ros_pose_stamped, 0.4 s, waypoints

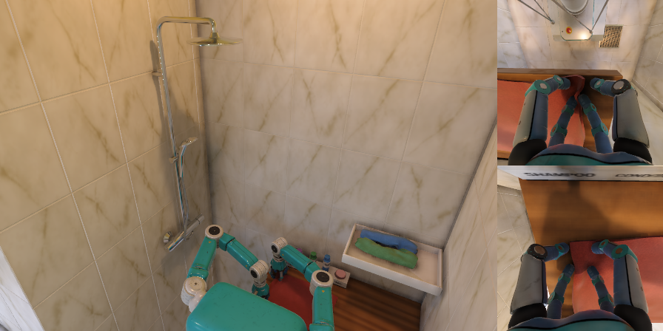R 494 66 17, 1 0 -100, -70 -71 0, 43, tips 0 -31 123, 31 0 123, 0 25 125, -22 0 127. L 305 73 17, 0 -7 -100, -70 71 -5, 29, tips 0 29 123, 28 0 123, 0 -13 126, -5 0 122. Base. Camera -615 -357 1357, 77 42 -49, 47 -88 0
right_pose: {position: {x: 0.4936, y: 0.0663, z: 0.0169}, orientation: {x: 0.925, y: -0.381, z: 0.003, w: 0.001}}
right_gripper: {position: 0.0428}
right_thumb: {thumb_x: 0.0000, thumb_y: -0.0309, thumb_z: 0.1232}
right_index: {index_x: 0.0311, index_y: 0.0000, index_z: 0.1230}
right_middle: {middle_x: 0.0000, middle_y: 0.0252, middle_z: 0.1249}
right_ring: {ring_x: -0.0223, ring_y: 0.0000, ring_z: 0.1268}
left_pose: {position: {x: 0.3048, y: 0.0726, z: 0.0174}, orientation: {x: 0.379, y: -0.925, z: 0.034, w: 0.014}}
left_gripper: {position: 0.0285}
left_thumb: {thumb_x: 0.0000, thumb_y: 0.0287, thumb_z: 0.1232}
left_index: {index_x: 0.0284, index_y: 0.0000, index_z: 0.1231}
left_middle: {middle_x: 0.0000, middle_y: -0.0133, middle_z: 0.1257}
left_ring: {ring_x: -0.0055, ring_y: 0.0000, ring_z: 0.1225}
base: {forward: 0.0000, left: 0.0000, turn_left: 0.000}

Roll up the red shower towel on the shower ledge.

right_pose: {position: {x: 0.4941, y: 0.0667, z: 0.0176}, orientation: {x: 0.925, y: -0.380, z: 0.004, w: 0.000}}
right_gripper: {position: 0.0373}
right_thumb: {thumb_x: 0.0000, thumb_y: -0.0307, thumb_z: 0.1231}
right_index: {index_x: 0.0312, index_y: 0.0000, index_z: 0.1230}
right_middle: {middle_x: 0.0000, middle_y: 0.0195, middle_z: 0.1258}
right_ring: {ring_x: -0.0229, ring_y: 0.0000, ring_z: 0.1265}
left_pose: {position: {x: 0.3049, y: 0.0727, z: 0.0171}, orientation: {x: 0.379, y: -0.925, z: 0.033, w: 0.015}}
left_gripper: {position: 0.0137}
left_index: {index_x: 0.0280, index_y: 0.0000, index_z: 0.1230}
left_middle: {middle_x: 0.0000, middle_y: -0.0058, middle_z: 0.1227}
left_ring: {ring_x: -0.0056, ring_y: 0.0000, ring_z: 0.1221}
